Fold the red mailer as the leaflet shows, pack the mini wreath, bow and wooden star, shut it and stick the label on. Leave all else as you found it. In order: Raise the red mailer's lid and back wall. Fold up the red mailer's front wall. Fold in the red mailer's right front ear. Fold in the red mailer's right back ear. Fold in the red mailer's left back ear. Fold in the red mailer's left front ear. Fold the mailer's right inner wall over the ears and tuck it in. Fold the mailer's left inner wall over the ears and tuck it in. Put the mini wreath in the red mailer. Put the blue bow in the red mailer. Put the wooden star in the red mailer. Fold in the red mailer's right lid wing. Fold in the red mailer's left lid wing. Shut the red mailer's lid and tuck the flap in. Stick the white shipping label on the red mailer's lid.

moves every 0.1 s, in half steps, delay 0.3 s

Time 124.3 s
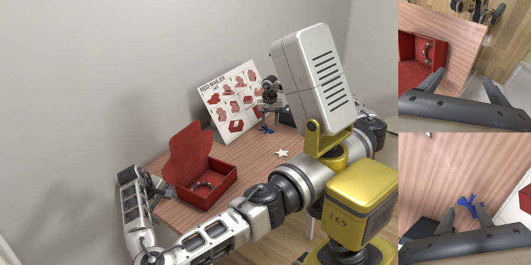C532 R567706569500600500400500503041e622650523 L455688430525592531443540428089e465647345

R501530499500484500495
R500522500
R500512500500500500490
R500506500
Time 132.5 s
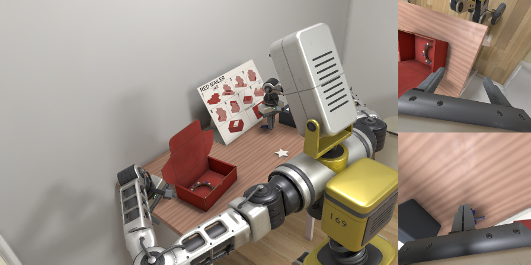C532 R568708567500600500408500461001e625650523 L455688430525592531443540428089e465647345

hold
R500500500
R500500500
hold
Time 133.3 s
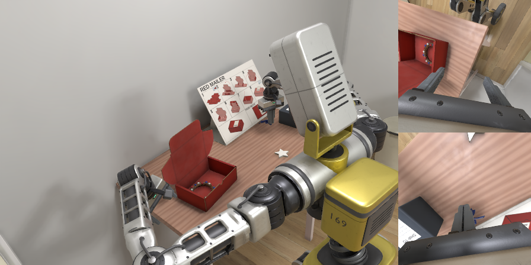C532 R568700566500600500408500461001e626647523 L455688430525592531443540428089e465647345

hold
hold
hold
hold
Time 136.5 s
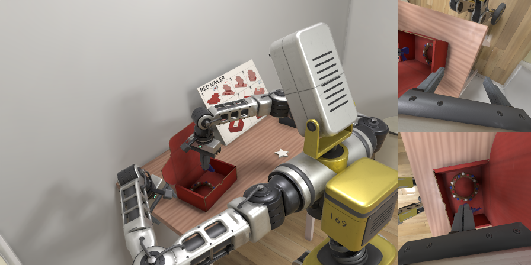C532 R487687473493600505420492559001e559637492 L455688430525592531443540428089e465647345

R499556501e499544501
R501540501500500500500e501534501
R500526503e504522501
R501516501e500516500
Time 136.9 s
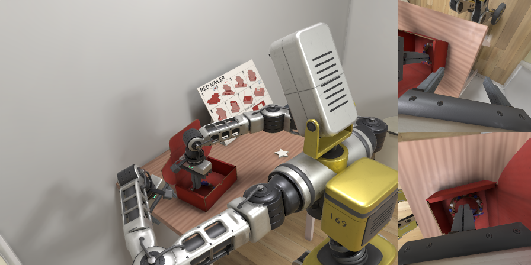C532 R479702466493600506422491562001e553646483 L455688430525592531443540428089e465647345

Re501508501
R500502500
hold
hold
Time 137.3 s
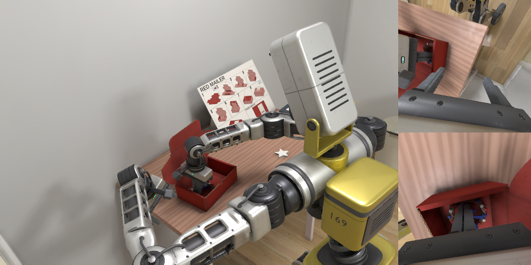C532 R479708467493600505422491562001e553652483 L455688430525592531443540428089e465646345

R500500500500500500540
R500500500500500500540
R500500500500500500532
hold
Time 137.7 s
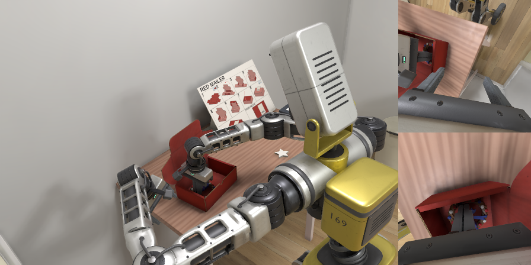C532 R479709467493600505422491562001e553652483 L455688430525592531443540428089e465647345

R500498500
R500492500
R500478500
R503440506
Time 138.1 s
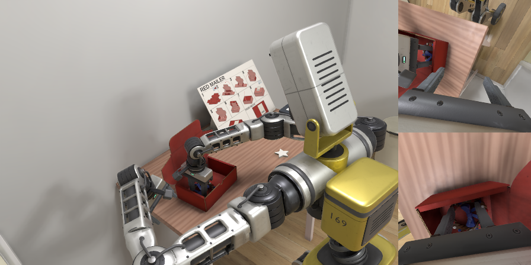C532 R479709467493600505422491562046e553652483 L455688430525592531443540428089e465647345

R512408516500500500505
R542416543
R570446569499500499505
R588474582497500497500
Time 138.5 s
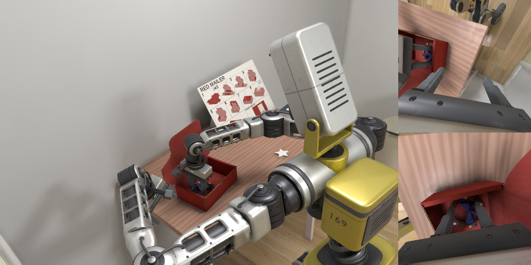C532 R479703467493600506422491562046e553649484 L455688430525592531443540428089e465647345

R592490583497498497504
R598498580
R600502577498498496500
R603504574
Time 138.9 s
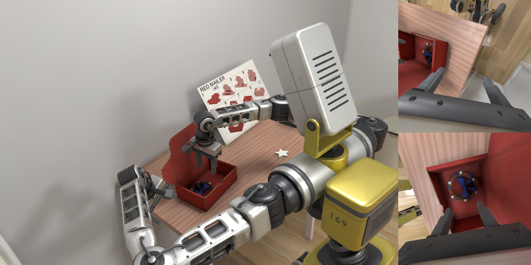C532 R492689480493600505422491562056e564643499 L455688430525592531443540428089e465647345

R606506568498498496504
R610508564498498496500
R611508559498498496500
R612508555497498497500
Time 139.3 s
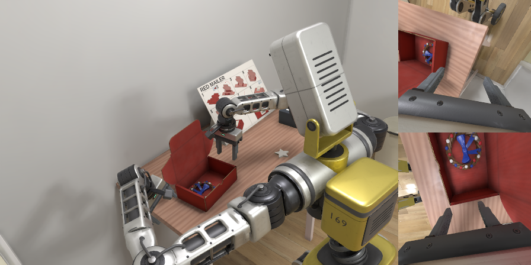C532 R513689496494600504421493561060e585644515 L455688430525591531443540428089e465647345

R613510551496498496500
R614512549497498494500
R614514549498496496500
R613516548498496496500
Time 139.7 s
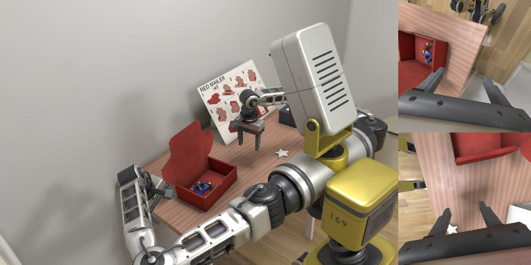C532 R534690508496600503420495559064e609646523 L455688430525591531443540428089e465647345

R606522544
R575536530
R541544518500500497500
R515532508
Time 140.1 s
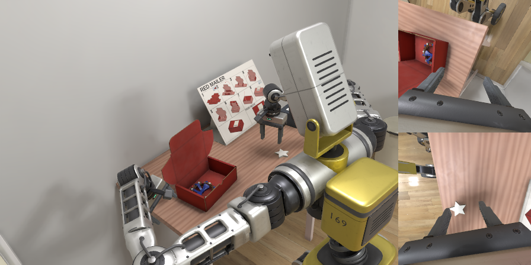C532 R561693520498600501418498557064e634648522 L455688430525591531443540428089e465647345

hold
hold
hold
R499530499
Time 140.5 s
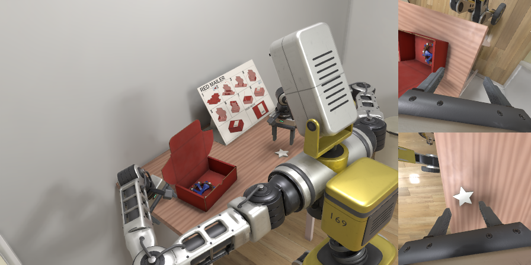C532 R572701524500600500418499557064e644651519 L455688430525592531443540428089e465647345

R500558500499500499500
R501562499
R500548500500500500492
R500532500
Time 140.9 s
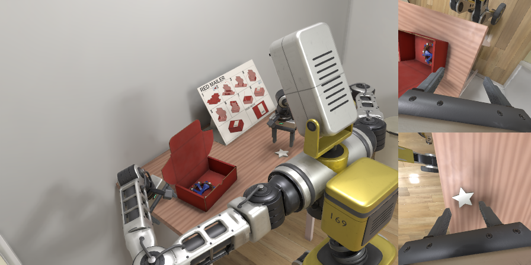C532 R572705524500600500418500557064e644652519 L455688430525592531443540428089e465647345

R500520500
hold
R500502500
hold
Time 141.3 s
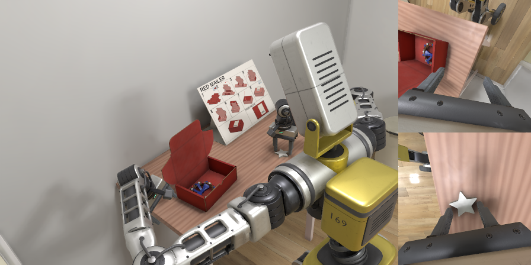C532 R572714524500600500418500557056e644656518 L455688430525592531443540428089e465647345

hold
hold
hold
R501500501
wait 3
R500500500500500500473
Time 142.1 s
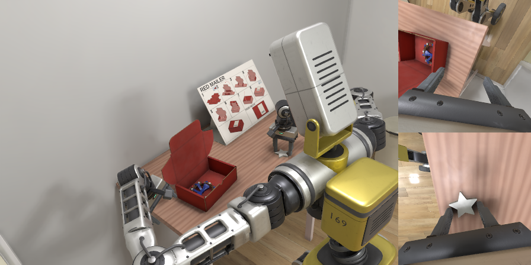C532 R573715524500600500418500557056e644656518 L455688430525592531443540428089e465647345

hold
hold
hold
R501482499
R501450499
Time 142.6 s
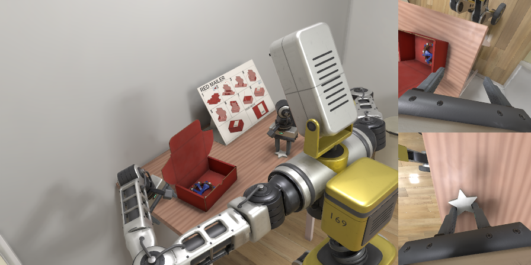C532 R573715524500600500418500557036e644656518 L455688430525592531443540428089e465647345

R487420496
R465406488e468464514
R436416475
R410440465500502500500
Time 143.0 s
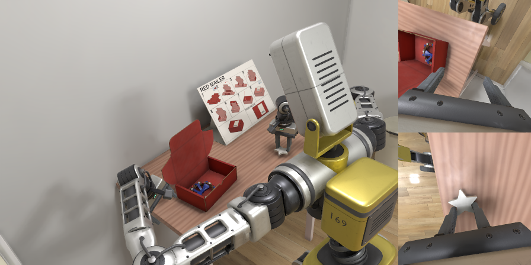C532 R573710524500600500418500557036e645655518 L455688430525592531443540428089e465647345

R393464457
R384478455500504500500
R384488452
R384492452499502501500
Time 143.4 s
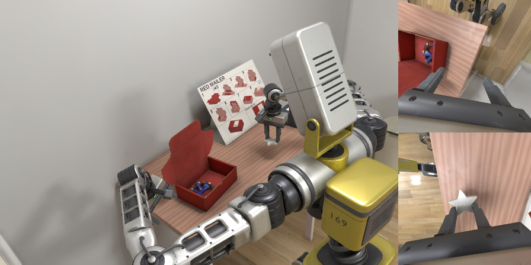C532 R557692518500600500418500558036e631649522 L455688430525592531443540428089e465646345

R386494451500502503500
R387494446
R389498441501504501500
R395504435
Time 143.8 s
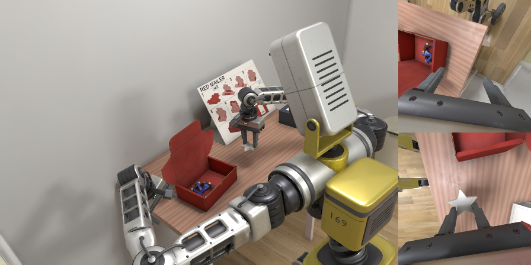C532 R532689508501600499420501560036e605647522 L455688430525592531443540428089e465646345

R412512437500504503500
R437522451
R464522471
R485512489
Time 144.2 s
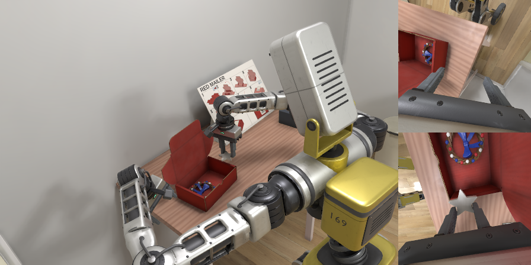C532 R509689495501600500421501561036e581645513 L455688430525592531443540428089e465646345

R499502499500500500500
hold
R500500500
R502518504
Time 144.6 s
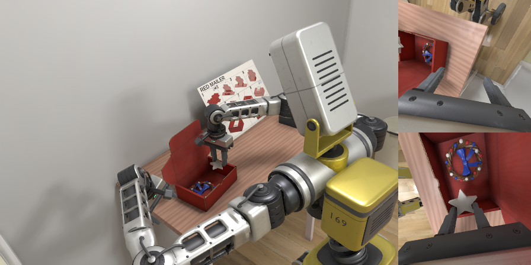C532 R503693489500600500422500562036e572646507 L455688430525592531443540428089e465646345

R506552508
R509576508
R504578504
R501566501
R500548500
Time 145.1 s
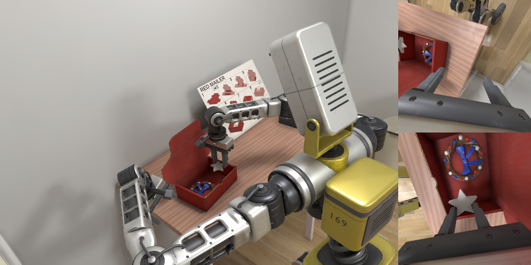C532 R503698490500600500422500562036e573649508 L455688430525592531443540428089e465646345

R500530500
R500516500
R500508500
hold
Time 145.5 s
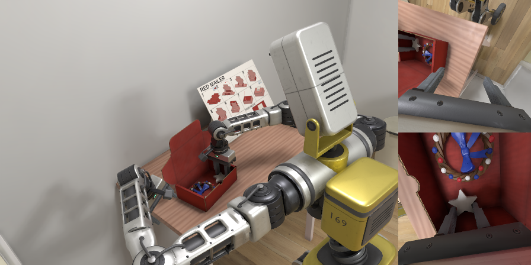C532 R504711490500600500422500562036e574656508 L455688430525592531443540428089e465646345

hold
hold
R500500500500500500512
hold
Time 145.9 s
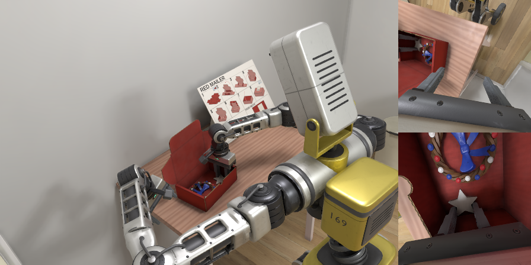C532 R504714491500600500422500562036e574657508 L455688430525592531443540428089e465646345

hold
hold
R500472500
R500420500
R506390511500484506490
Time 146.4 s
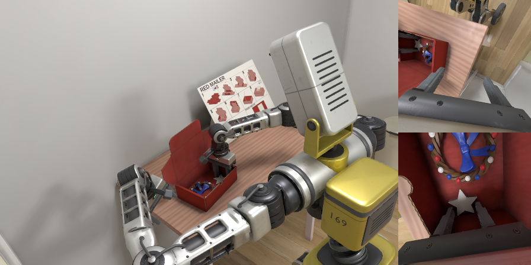C532 R504714491500600500422500562048e574657508 L455688430525592531443540428089e465646345

R517392529499458516500
R526418545497436524483 L511502512499500501500
R533448554497422530500 L527508535493500505500
R534472558497414533487 L547516558489500509500
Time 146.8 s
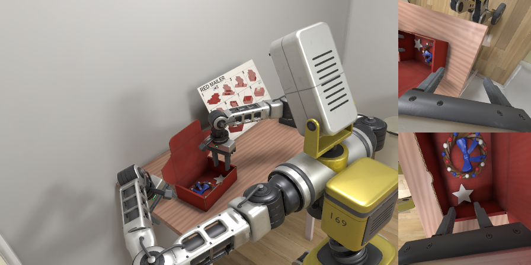C532 R505697492496600500417497555038e575650509 L455688430525591531443540428089e465646345

R533482559499410534500 L559522575486500512500
R524484562501412538494 L555532568489500509500
R513484566502412540500 L536542543495500506500
R488482570507416544495 L517538520497500503500
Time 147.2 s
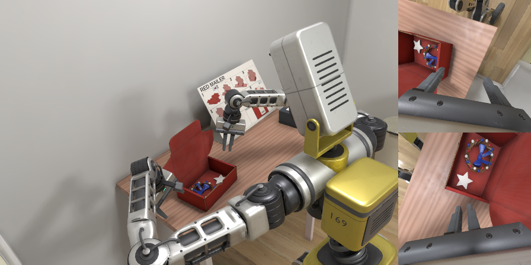C532 R512687504477597490403477501013e592648518 L463691439521594526442534426089e461648351

R452476575511424548500
R432478560509440543500
R435484527507462531500 L499500499
R453490504505480518500
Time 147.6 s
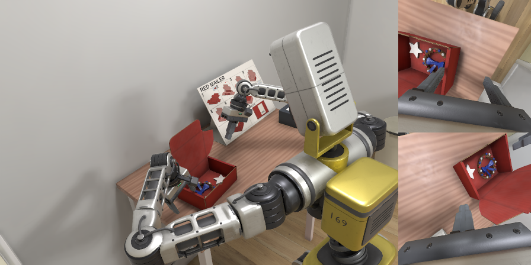C532 R512683518459587472432451446000e603654521 L469698447517596521440527425089e457651363

R476496497
hold
R500500500
hold
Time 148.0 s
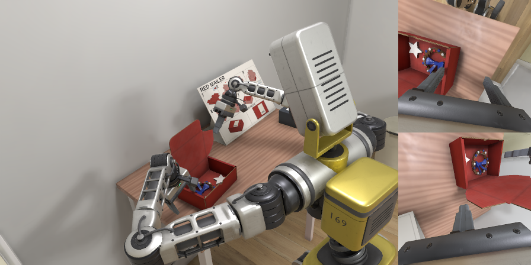C532 R500679524451579464459442429000e593654518 L469698447517596522440528425089e457652363

hold
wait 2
L500498500
hold
hold
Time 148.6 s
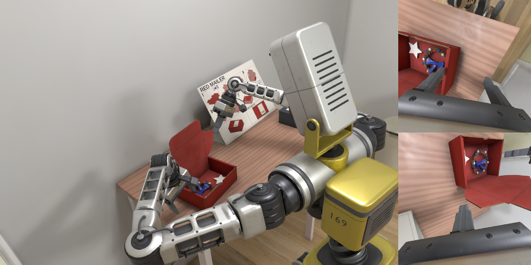C532 R500679524451579464459442429000e592654518 L469698447517596522440528425089e457651363

hold
R500500497501500501500 L499512501
R501500493 L499524501500502500500
R501502493 L499532501
R501500493 L499532501
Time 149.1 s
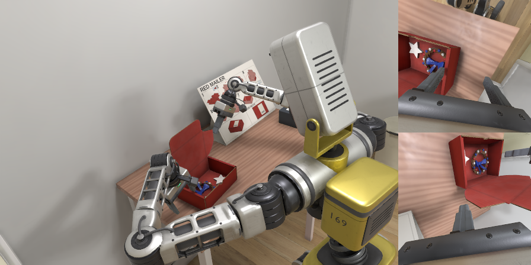C532 R500679524451579464459442429000e592654518 L469698447517596522440528425089e457651363

L499526499
hold
hold
hold
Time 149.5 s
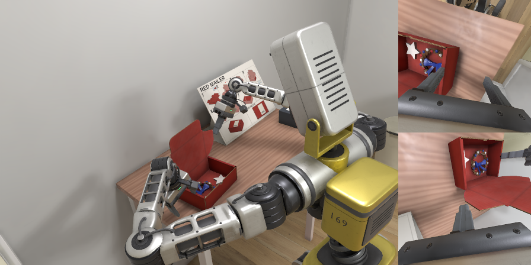C532 R500679523450579465459443429000e593655518 L469702447518596523440529426089e457652363

hold
hold
R496502502
hold
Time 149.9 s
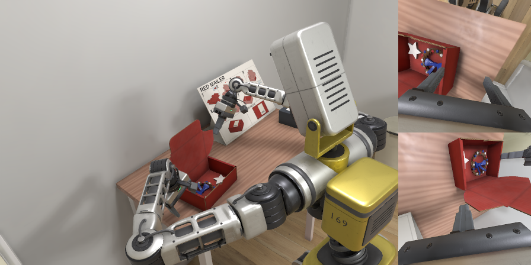C532 R500679522450579465459443429000e593655518 L469702448519595525440532426090e457652362

R497502503
R497502503
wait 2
R491502498
R487502491
R498502482
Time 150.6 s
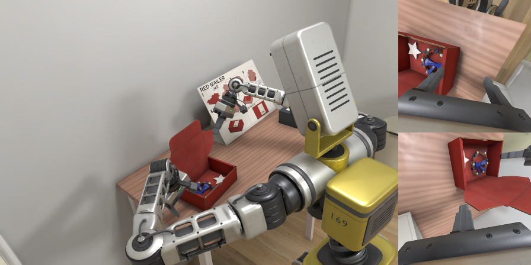C532 R500679522450579465459443429000e593655518 L469702448520595525440532426090e457652362

R513502477
R518502468
R515502462
R508502456500498503500
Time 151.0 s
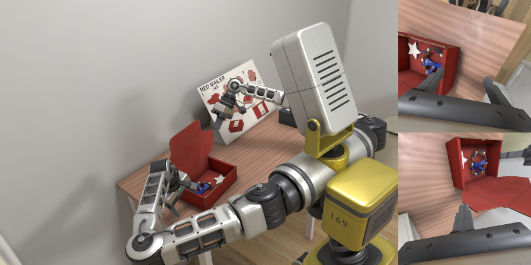C532 R499679520450579465459443429000e593655518 L469702448520595525440532426089e457652362

R500502452502500504500
R487502448509500505500
R475500450515502508500
R462500455522502512500
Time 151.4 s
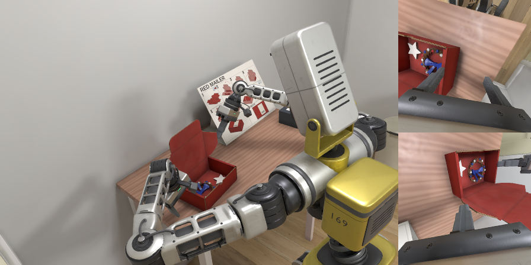C532 R503679513449579465460443429000e598657520 L469702448519595525440532426089e457652362

R451500464526504513500
R444500476535508512500
R437500486539512514500
R435500498540514515500
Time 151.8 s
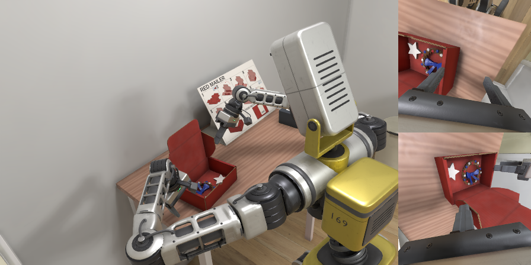C532 R499679503444579475462449423000e598657520 L469702448519595525440532426090e457652362

R438500506540514515500
R440504516535514512500
R452506521525512509500
R506502505499502499500
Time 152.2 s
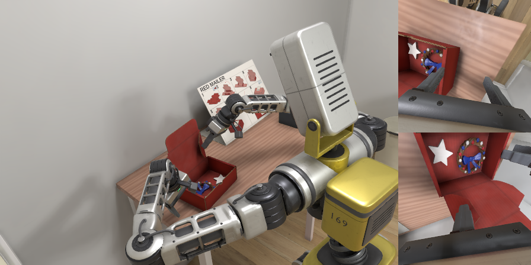C532 R487679499436577501459467415000e589653517 L469702448519595525440532426089e457652362

R563500487474490487500
R594502491457484482500
R599506503448482480500 L497518497
R588506528448484483500 L497494497
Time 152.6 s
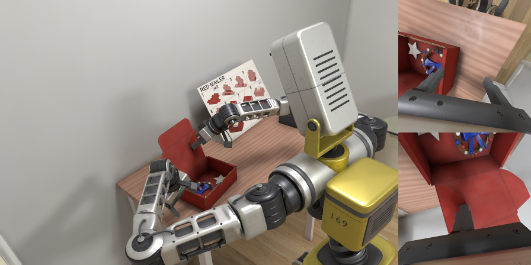C532 R480679501433572517455479413000e584651515 L469702448520595525440532426090e457652362

R571508540458490484540 L491464498496500504460
R558524528477498469540 L460432499520500496460
R553542507495502452540 L422416497542502489460
R548558495503504443540 L396422511549502490460
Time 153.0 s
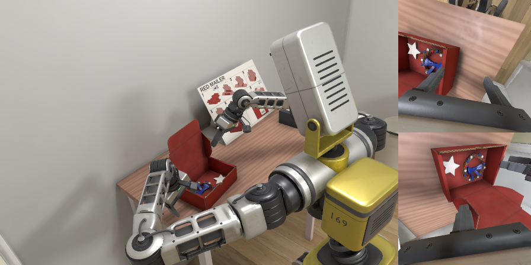C532 R499679502442580484460456420000e600655520 L469702447519595523440530426089e457652362

R545568495504506447540 L397436534541504496460
R530566500504504466520 L432458552527502503460
R513556501502502486500 L470476551514500505487
R503532500 L493490534507500504500
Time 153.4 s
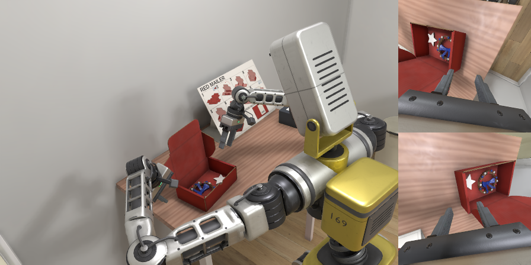C532 R511687505468592477447463424070e598653520 L455686448524586545441550436044e460649354

hold
L500502500500500500500
hold
hold
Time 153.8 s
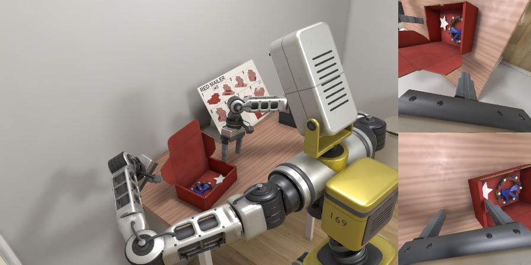C532 R515698505483596479440473425090e596655519 L446679457524579556440557445000e457650360

hold
R501500499
L500502500
hold
hold
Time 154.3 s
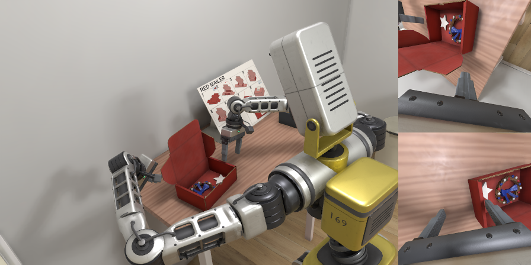C532 R515698505482596479440473425090e596655519 L445680457524579556440557445000e457650360

hold
R503512500499500499500 L504500501
R503524500 L507500504
R500532500499500499500 L509500505
R500530500 L509500505
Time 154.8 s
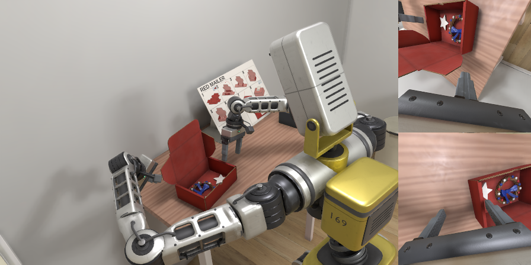C532 R515698505482596479440473425090e596655519 L445680457524579556440557445000e457650360

R501528501
hold
hold
hold
